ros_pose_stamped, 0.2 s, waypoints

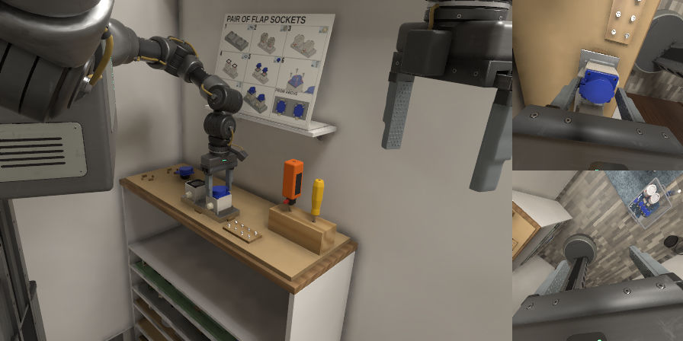R 441 -396 467, 0 0 -100, 0 -100 0, 110. L 409 367 102, 0 0 -100, -89 -45 0, 68. Base. Camera 163 -661 570, 32 88 -35, 95 -32 5
right_pose: {position: {x: 0.4414, y: -0.3956, z: 0.4670}, orientation: {x: -1.000, y: 0.000, z: 0.000, w: 0.000}}
right_gripper: {position: 0.1100}
left_pose: {position: {x: 0.4092, y: 0.3670, z: 0.1022}, orientation: {x: -0.850, y: 0.526, z: 0.000, w: 0.001}}
left_gripper: {position: 0.0681}
base: {forward: 0.0000, left: 0.0000, turn_left: 0.000}

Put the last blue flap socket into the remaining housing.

right_pose: {position: {x: 0.4410, y: -0.3960, z: 0.4672}, orientation: {x: -1.000, y: 0.000, z: 0.001, w: 0.000}}
left_pose: {position: {x: 0.4093, y: 0.3670, z: 0.1037}, orientation: {x: -0.848, y: 0.530, z: -0.001, w: 0.001}}
left_gripper: {position: 0.0689}
base: {forward: 0.0000, left: 0.0001, turn_left: -0.001}
